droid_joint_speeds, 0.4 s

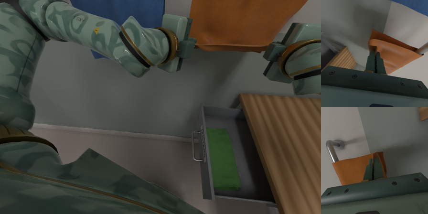R joints 117 37 -102 124 55 -93 30, 594 -111 1120, 95 7 -31, -30 -7 -95, 2. L joints 109 46 -91 141 56 -97 33, 511 105 1121, 92 -24 -32, 33 0 95, 2. Torso joints 275. Base. Head 26 54. Camera 158 32 1299, 52 25 -81, 44 -90 0

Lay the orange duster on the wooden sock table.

[0.28, -0.02, 0.12, -0.22, 0.90, 0.10, -0.52, 0.97, 0.37, -0.06, 0.14, -0.26, 0.99, 0.08, -0.18, 0.97, 0.004, 0.000, 0.000, 0.000, 0.00, 0.00]
